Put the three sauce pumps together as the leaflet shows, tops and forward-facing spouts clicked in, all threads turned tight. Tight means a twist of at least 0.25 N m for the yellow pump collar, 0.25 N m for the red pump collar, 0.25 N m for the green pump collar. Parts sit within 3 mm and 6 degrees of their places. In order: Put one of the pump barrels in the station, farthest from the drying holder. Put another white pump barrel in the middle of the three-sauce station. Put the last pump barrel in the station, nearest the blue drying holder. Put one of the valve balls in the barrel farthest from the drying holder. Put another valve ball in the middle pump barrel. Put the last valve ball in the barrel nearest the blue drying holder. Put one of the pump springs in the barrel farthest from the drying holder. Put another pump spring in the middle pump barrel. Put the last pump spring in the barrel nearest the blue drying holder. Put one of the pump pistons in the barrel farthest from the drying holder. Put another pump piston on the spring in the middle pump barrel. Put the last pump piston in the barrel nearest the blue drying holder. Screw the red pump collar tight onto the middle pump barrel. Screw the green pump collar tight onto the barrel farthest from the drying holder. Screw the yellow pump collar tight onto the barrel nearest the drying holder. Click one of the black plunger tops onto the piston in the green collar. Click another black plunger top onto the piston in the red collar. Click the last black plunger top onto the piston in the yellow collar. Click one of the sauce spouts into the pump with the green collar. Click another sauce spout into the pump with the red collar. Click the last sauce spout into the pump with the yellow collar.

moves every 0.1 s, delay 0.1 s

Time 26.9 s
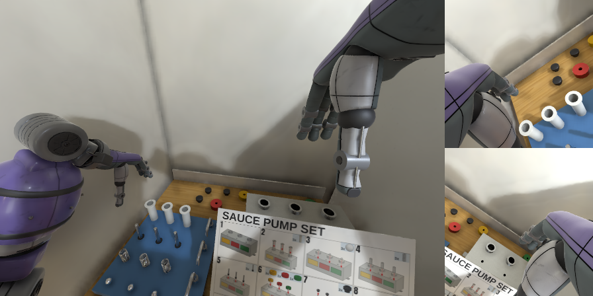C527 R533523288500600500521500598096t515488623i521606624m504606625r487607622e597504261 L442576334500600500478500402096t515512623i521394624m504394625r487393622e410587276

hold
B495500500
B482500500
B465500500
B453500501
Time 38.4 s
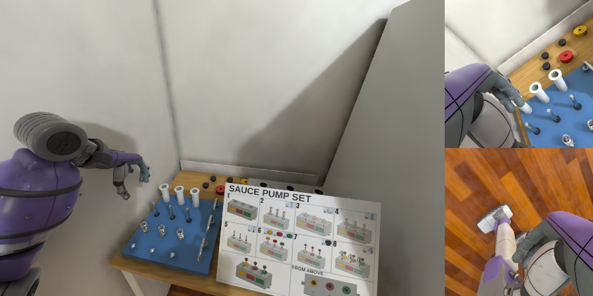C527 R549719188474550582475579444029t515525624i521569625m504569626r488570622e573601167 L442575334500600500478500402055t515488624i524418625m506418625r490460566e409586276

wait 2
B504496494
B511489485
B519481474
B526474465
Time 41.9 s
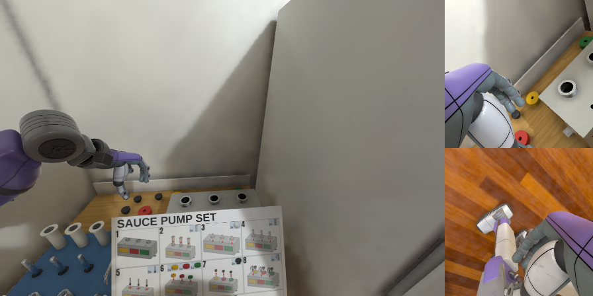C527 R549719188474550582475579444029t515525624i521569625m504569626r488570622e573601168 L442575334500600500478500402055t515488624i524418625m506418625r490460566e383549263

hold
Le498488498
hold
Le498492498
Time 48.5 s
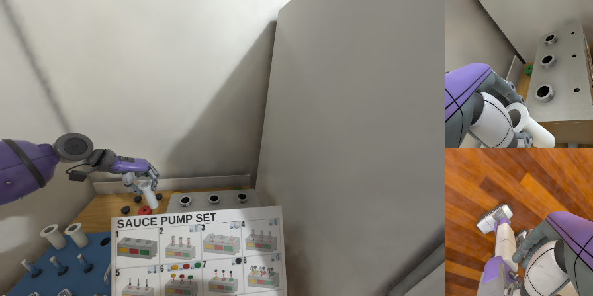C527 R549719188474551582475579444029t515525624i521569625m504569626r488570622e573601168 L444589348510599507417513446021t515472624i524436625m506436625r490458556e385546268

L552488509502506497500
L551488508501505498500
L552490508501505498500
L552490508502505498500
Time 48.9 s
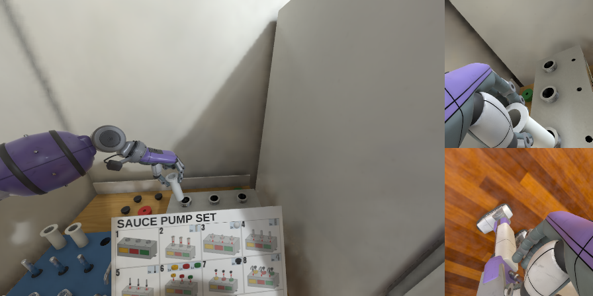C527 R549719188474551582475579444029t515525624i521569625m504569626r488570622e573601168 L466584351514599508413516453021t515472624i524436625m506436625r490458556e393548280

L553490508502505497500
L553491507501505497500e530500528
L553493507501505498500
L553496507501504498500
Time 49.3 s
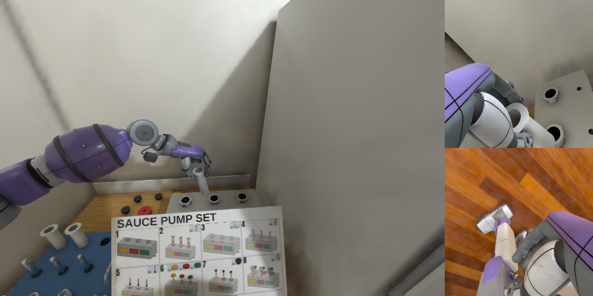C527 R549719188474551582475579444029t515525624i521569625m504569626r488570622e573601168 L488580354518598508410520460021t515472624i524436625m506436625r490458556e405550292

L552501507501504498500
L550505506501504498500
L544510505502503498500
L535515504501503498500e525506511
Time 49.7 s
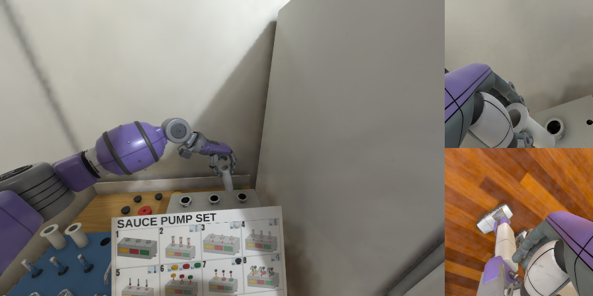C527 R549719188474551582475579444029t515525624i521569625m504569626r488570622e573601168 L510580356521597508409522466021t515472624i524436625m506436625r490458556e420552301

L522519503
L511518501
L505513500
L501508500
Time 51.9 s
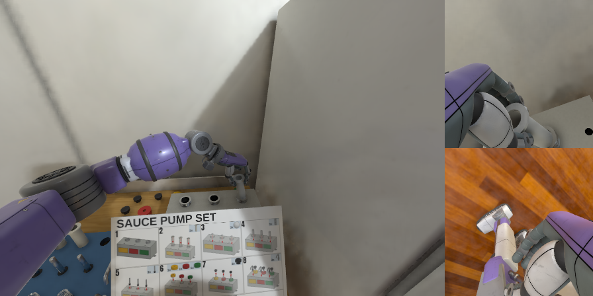C527 R548718188474551582475579444029t515525624i521569625m504569626r488570622e573600167 L521591357515599505407516468021t516472624i523435625m506436625r490457556e430555305

L506500502498500508500
L506500502498500507500
L506500502498500507500
L504502501
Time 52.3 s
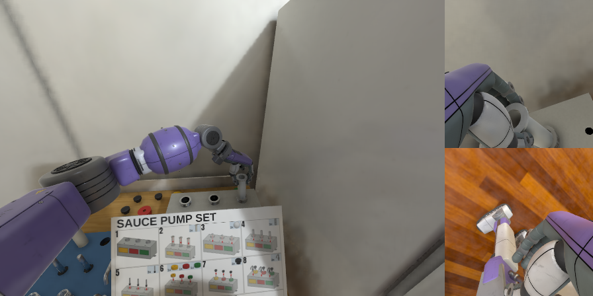C527 R549718188474551582475579444029t515525624i521569625m504569626r488570622e573600167 L523592358505600502405505468021t516472624i523435625m506436625r490457556e437552307

L501503500500500501500
L497505499501500498500
L497505499
L498506500500500499500
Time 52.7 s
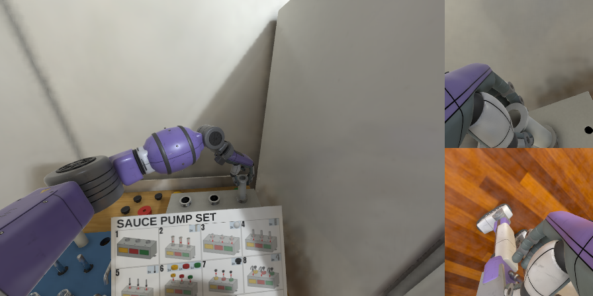C527 R549718188474551582475579444029t515525624i521569625m504569626r488570622e573600167 L523593358504600502405505468021t516472624i523435625m506436625r490457556e439552308

L501506500t501479494
L502506501499500502500
L503505501499500503500
L504504501499500504500
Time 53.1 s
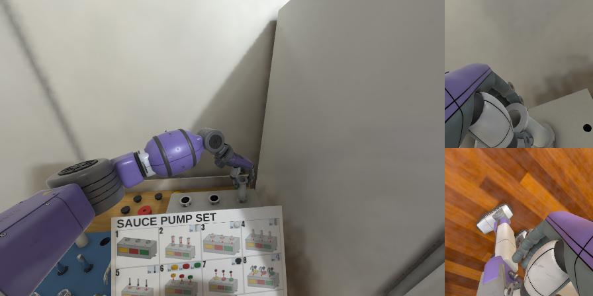C527 R549718188474551582475579444029t515525624i521569625m504569626r488570622e573600167 L524595358503600501405504468021t515472624i523435625m506435625r490457556e439553308

L504503501499500503500
L503501501499500502500
hold
hold
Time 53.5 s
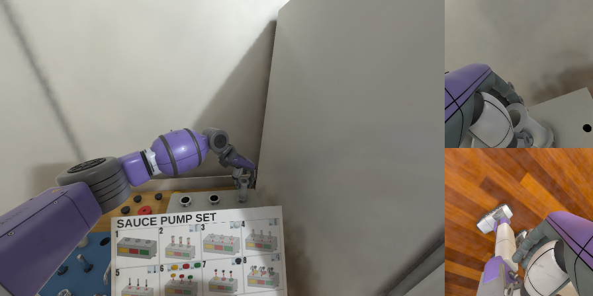C527 R549718188474551582475579444029t515525624i521569625m504569626r488570622e573600167 L525597359500600500405500468021t515472624i523435625m506435625r490457556e443552308

L500503500
L500507500
L500514500
L500519500
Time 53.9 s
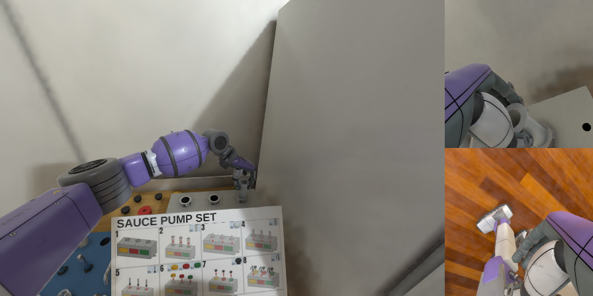C527 R549718188474551582475579444029t515525624i521569625m504569626r488570622e573600167 L525598359500600500405500468021t515472624i523435625m506435625r490457556e443553308

L500520500e500506498
L500518500
L500512500
L500508500
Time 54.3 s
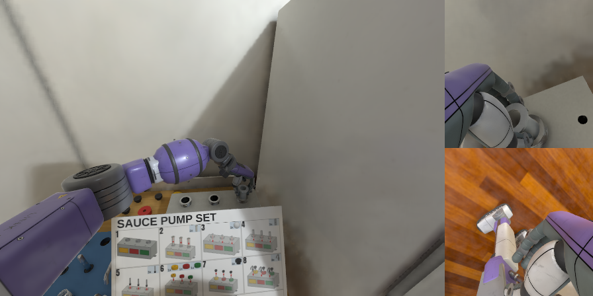C527 R549719188474551582475579444029t515525624i521569625m504569626r488570622e573601168 L525606359500600500405500468021t515472624i523435625m506435625r490457556e443556308

L500503500
hold
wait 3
L500500500t500489497i499507498m500505498
Lt500501500i500501500m500501500
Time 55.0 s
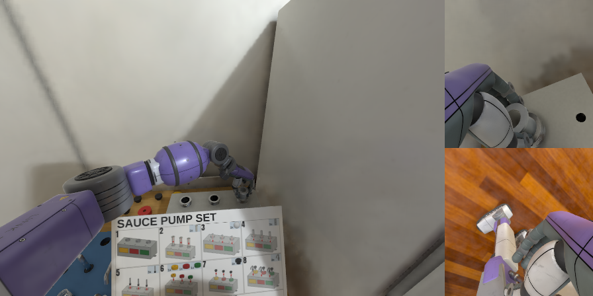C527 R549719188474551582475579444029t515525624i521569625m504569626r488570622e573601168 L525608359500600500405500468021t515472624i523435625m506436625r490457556e443557308

L500499500i500499500m500499500
L500498500t500501500i500498500m500498500
Lt500501500i500497500m500497500
L500498500t500502500i500497500m500497500
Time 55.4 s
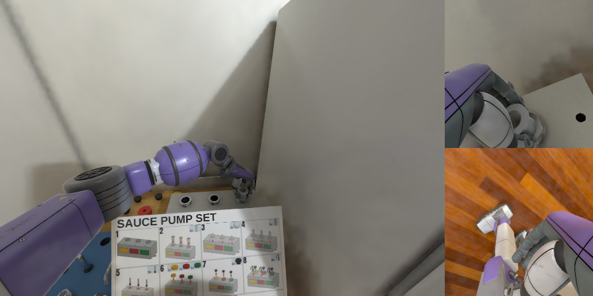C527 R549719188474551582475579444029t515525624i521569625m504569626r488570622e573601167 L525607359500600500405500468026t515474624i523434626m506434625r490457556e443557308

L500498500t500507500i500492500m500492500r500502504
L500497500t500512500i500488500m500487500r500501505
L500494500t500512500i500488500m500488500r500501505
L498489500m500492500r500501505
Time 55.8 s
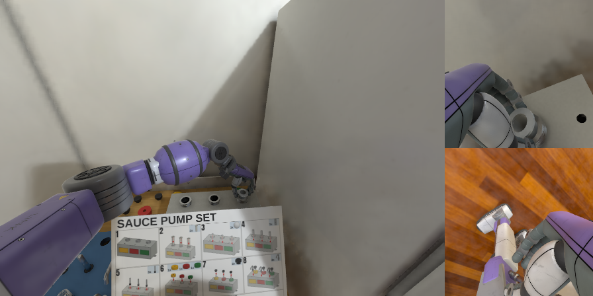C527 R549719188474551582475579444029t515525624i521569625m504569626r488570622e573601167 L525607359500600500405500468041t515481625i523425626m506426625r490458559e443557308

L490483498500498500500r500501505
L479480496500495500500r500501504
L463485494500492500500
L452492491500490500500
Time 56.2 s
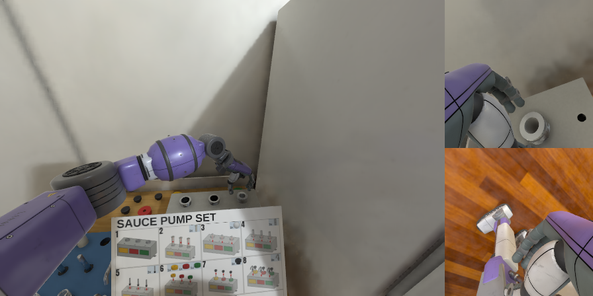C527 R549719188474551582475579444029t515525624i521569625m504569626r488570622e573601167 L521600358500600500406500465056t515489625i523418626m506418625r490459565e438554307

L446500490500489500500e449496481
L445502489499489500500e451495477
L445504489499489500500e455497475
L446503490499489500500e458498472
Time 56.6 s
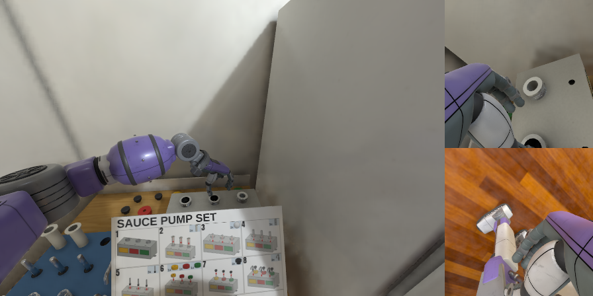C527 R549719188474551582475579444029t515525624i521569625m504569626r488570622e573601167 L500599355500600501413500451056t515489625i523418626m506418625r490460566e418552300

L445505490499489500500e460497470
L447503490500489500500e463493469
L445505490500489500500
L446503490500489500500
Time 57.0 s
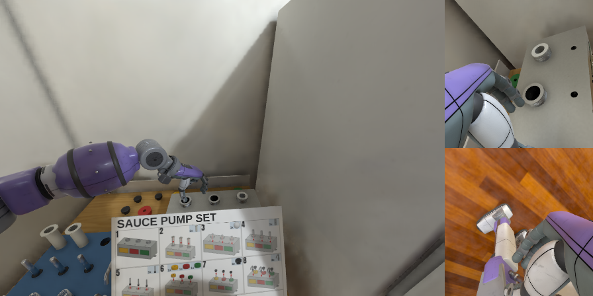C527 R549719188474551582475579444029t515525624i521569625m504569626r488570622e573601167 L477600351500600501422500438056t515489625i523418626m506418625r490460566e401551288

L446503490499489500500
L446504490499489500500
L446504490500489500500
L446504490500489500500
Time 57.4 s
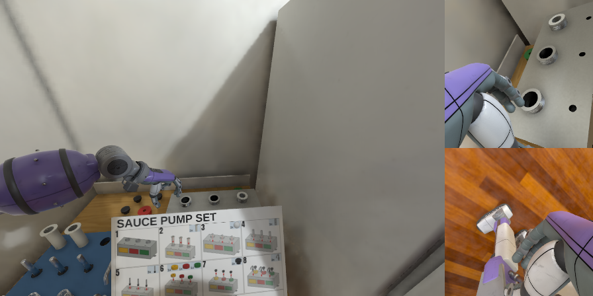C527 R549718188474551582475579444029t515525624i521569625m504569626r488570622e573600167 L454602347500600500433500426056t515489625i523418626m506418625r490460566e388548274

L445504490499489501500
L446504490499489500500
L446504490500489500500
L445503490500489500500
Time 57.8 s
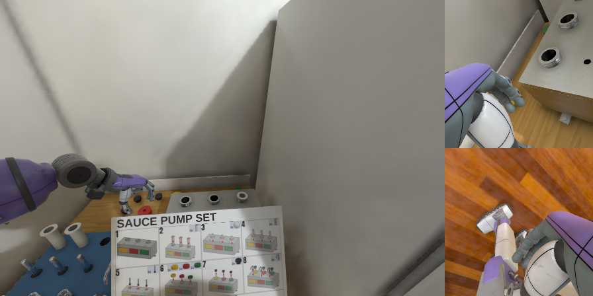C527 R549718188474551582475579444029t515525624i521569625m504569626r488570622e573600167 L432603343500600500445500416056t515489625i523418626m506418625r490460566e381543260

L446503490500489501500
L445504490500488500500
L445506489500488500500
L445508489500489500500
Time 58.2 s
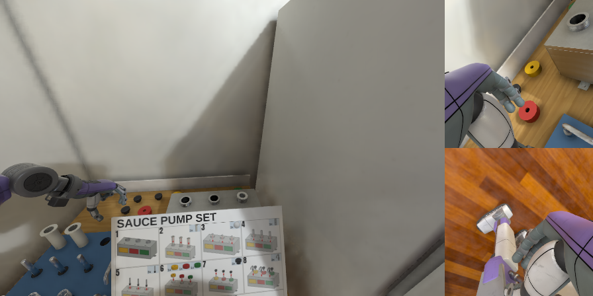C527 R549718188474551582475579444029t515525624i521569625m504569626r488570622e573600167 L409605340500600500459500409056t515489625i523418626m506418625r490460566e378539249

L448512490500490500500e498497488
L452517491500490501500e498502492
L459524493500491501500
L469529495500493500500
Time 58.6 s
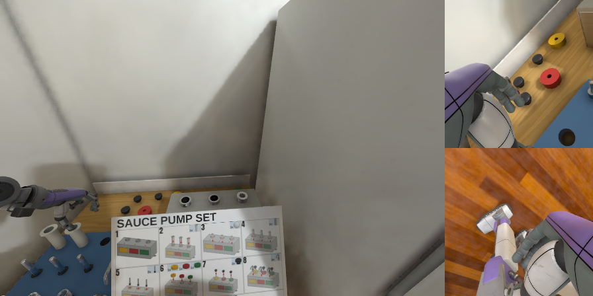C527 R549719188474551582475579444029t515525624i521569625m504569626r488570622e573601168 L387610336500600500474500403056t515489625i523418626m506418625r490460566e377537243

L482531496
L492526498500498501500
L498518500
L500511501
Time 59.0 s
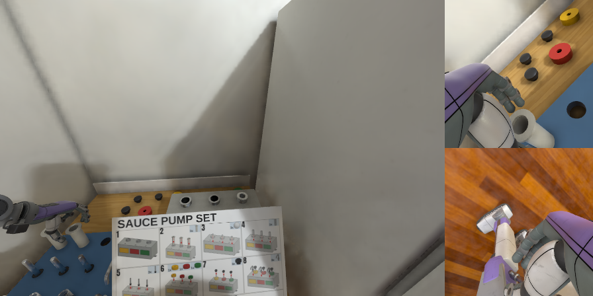C527 R549719188474551582475579444029t515525624i521569625m504569626r488570622e573601168 L378622334500600500480500402056t515489625i523418626m506418625r490460566e377540246

L500506500
hold
hold
hold
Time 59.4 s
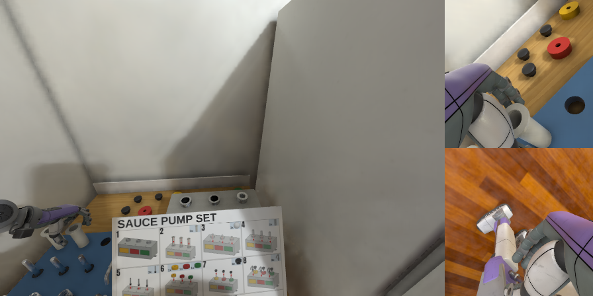C527 R549719188474551582475579444029t515525624i521569625m504569626r488570622e573601168 L378625335500600500481500402056t515489625i523418626m506418625r490460566e377541247

Lt500494500i500505500m500506500
Lt500489500i500511500m500511500
Lt500488500i500512500m500512500
Lt500489500i500513500m500512500
Lt500490500i500506500
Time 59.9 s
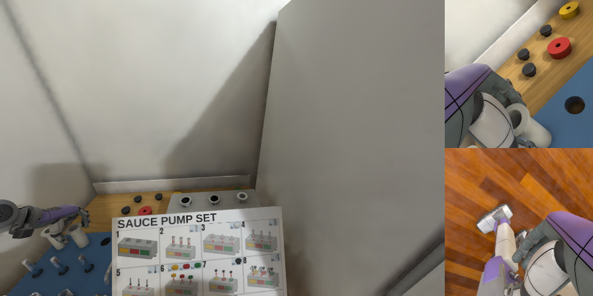C527 R549719188474551582475579444029t515525624i521569625m504569626r488570622e573601168 L378625335500600500481500402038t515480625i523427626m506427625r490460566e377540247

Lt500494500i500506500m500505500
Lt500500499i500502500m500501500
Lt501493497i499507498m500504498r500500499
Lt502483495i499510497m500508497r500500497
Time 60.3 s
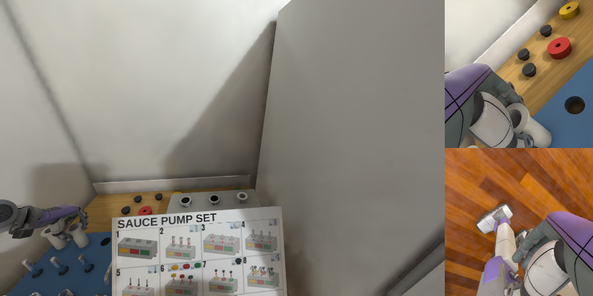C527 R549719188474551582475579444029t515525624i521569625m504569626r488570622e573601168 L378625335500600500481500402025t515474625i524434626m506434626r490460566e377540247

Lt502484496i499508497m500507497
L500497500i499508498r500500497
L500492500t501485496i499509498r500500497
L502484500t501484496m500506498
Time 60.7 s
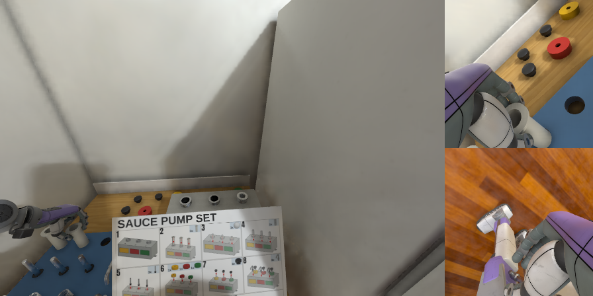C527 R549719188474551582475579444029t515525624i521569625m504569626r488570622e573601168 L378625335500600500481500402022t515473624i524435625m506436625r490460563e377540247

L505474501m500507498r500500497
L514468503501500499500t502483495i498509497r500499497
L528467505502500499500
L541472507502501499500t502483495i498510497m499508497r500499497
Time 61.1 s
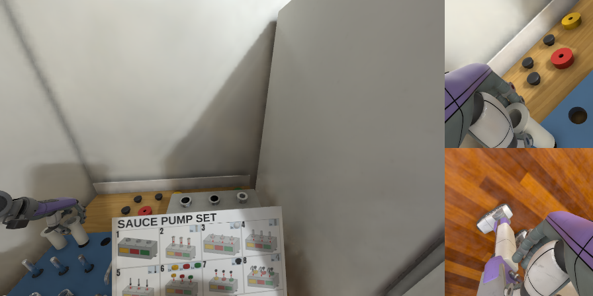C527 R549719188474551582475579444029t515525624i521569625m504569626r488570622e573601168 L381615335500600501481501402022t515473624i524436626m506436625r490459559e377538243

L549477508503500500500t502481495r500499498
L552481509503500499500t503479494i498512496m500509496
L553483509503500499500t503479493m500510496r500499499
L551484509503500499500r500499499
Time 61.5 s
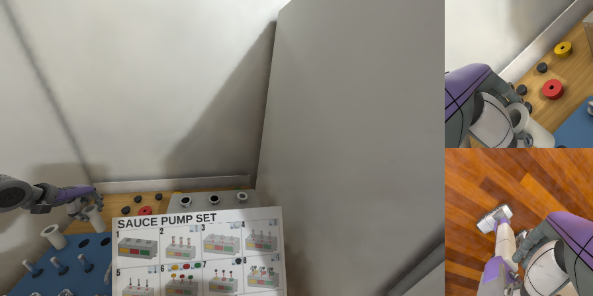C527 R549719188474551582475579444029t515525624i521569625m504569626r488570622e573601168 L400605338500600505480505402021t515472624i524435626m506436625r490458556e377536243

L551483509503500499500t502479493
L552483509503500499500
L552484509503500499500
L552484509503500499500
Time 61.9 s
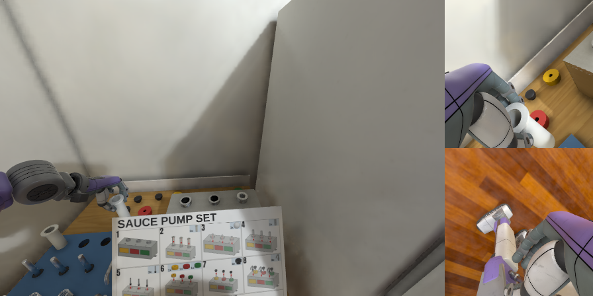C527 R549719188474551582475579444029t515525624i521569625m504569626r488570622e573601168 L421598341501600509481509402021t515472624i524435626m506436625r490457556e378539250

L552484509503500499500
L551484509503500499500
L552484509503501499500
L552483509503501500500e520511540
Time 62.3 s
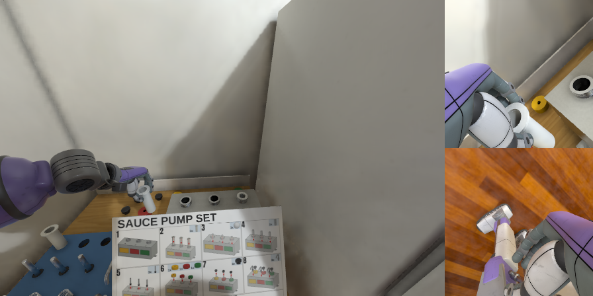C527 R549719188474551582475579444029t515525624i521569625m504569626r488570622e573601168 L443591345503599513481514403021t515472624i524435626m506436625r490457556e382544262

L551484509503500500500e523507541
L552484509503500499500
L552484508503500499500
L551486508503500500500
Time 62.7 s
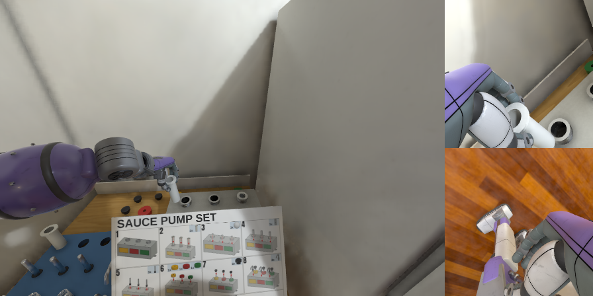C527 R548719188474551582475579444029t515525624i521569625m504569626r488570622e573601167 L465584348504598517481518404021t515472624i524435626m506436625r490457556e392547279

L553490509504500500500
L549496509503500499500e539504533
L544505508503500499500e535505526
L534513505
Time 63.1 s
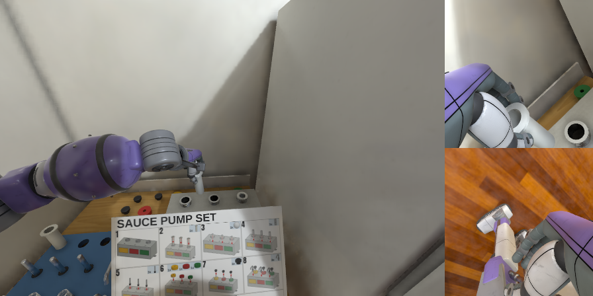C527 R549719188474551582475579444029t515525624i521569625m504569626r488570622e573601167 L486580351504598522481522404021t515472624i524435626m506436625r490457556e407550294

L522520503
L510519502501500500500
L504514500
L501508500
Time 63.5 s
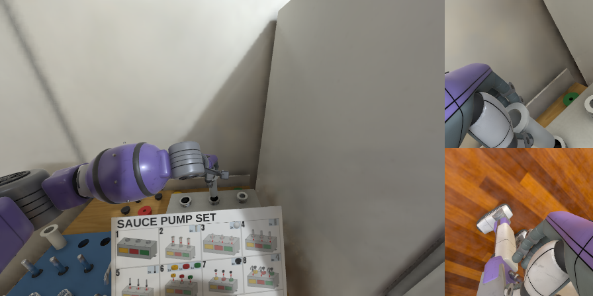C527 R549719188474551582475579444029t515525624i521569625m504569626r488570622e573601168 L496587353504597524481524405021t515472624i524435626m506436625r490457556e416554299

hold
hold
hold
hold
hold
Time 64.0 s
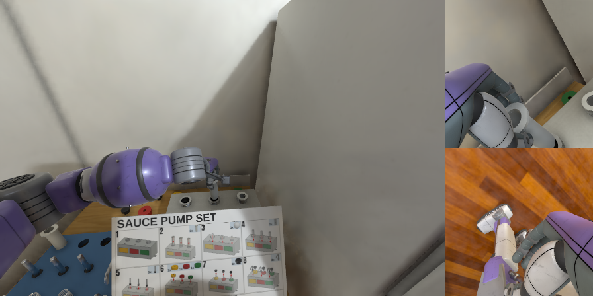C527 R549719188474551582475579444029t515525624i521569625m504569626r488570622e573601168 L497589353505597524481524405021t515472624i524435626m506436625r490457556e416555299

L499502500
L499504500
L500505500
L500505499
L500504497
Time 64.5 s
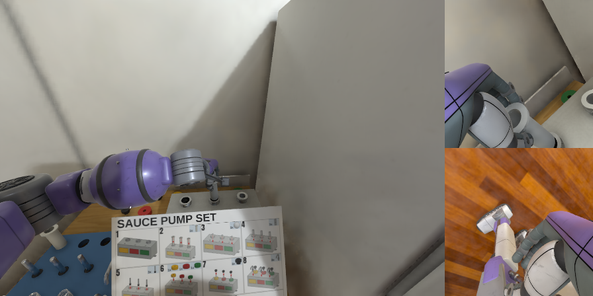C527 R549719188474551582475579444029t515525624i521569625m504569626r488570622e573601168 L496590353504597524481524405021t515472624i524435626m506436625r490457556e416556298

L499503496
L499502495
L499502495
L500501499497500500500
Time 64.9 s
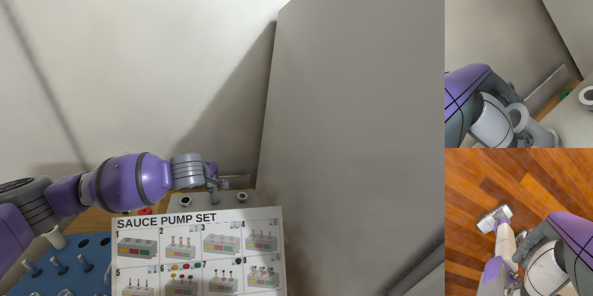C527 R549719188474551582475579444029t515525624i521569625m504569626r488570622e573601168 L496591352505597524481525405021t515472624i524435626m506436625r490457556e415557298

L501500504493500501500
L502499506491500502500t501479493i498513496m500509496
L501500506491500502500
L501500506492500501500
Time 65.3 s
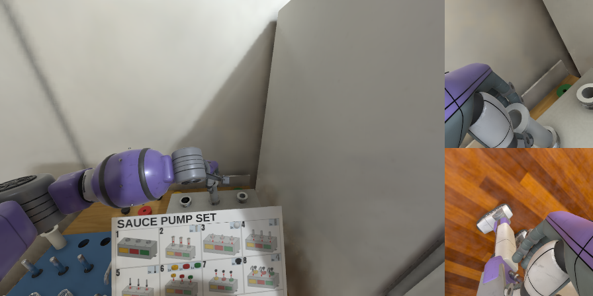C527 R549719188474551582475579444029t515525624i521569625m504569626r488570622e573601168 L496592352503598517481517403021t515472624i524436625m506436625r490457556e417556299

L501500506492500501500e508493506
L501500507493500501500e506493505
L501501507493500501500
L501502504
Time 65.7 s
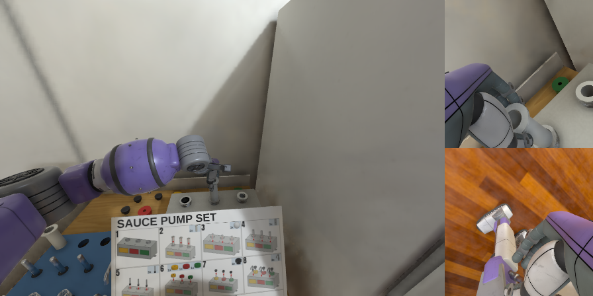C527 R548719188474551582475579444029t515525624i521569625m504569626r488570622e573601167 L497591355501600506481506402021t515472624i524436625m506436625r490457556e420553301

L500503500500500500500
L499504498503500500500
L499505498
L500506499
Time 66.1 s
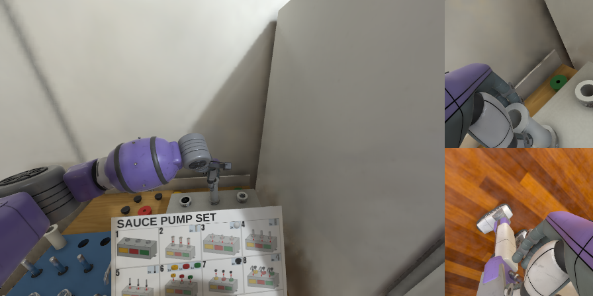C527 R549719188474551582475579444029t515525624i521569625m504569626r488570622e573601167 L497593355501600505480505402021t515472624i524436625m506436625r490457556e421553301

L500507499
L500506501498500500500
L500504504497500500500
L501504505496500501500
